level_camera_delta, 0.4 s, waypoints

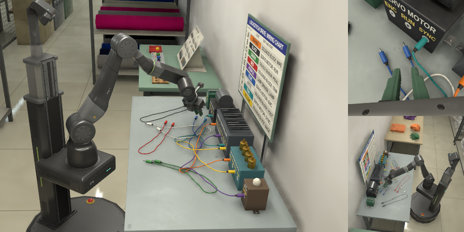R 174 848 1816, 37 81 45, 78 -1 -63, 17. Base. Camera 921, 2 43 90, 100 -5 0

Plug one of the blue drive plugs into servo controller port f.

R502530496500504500500 B500500500
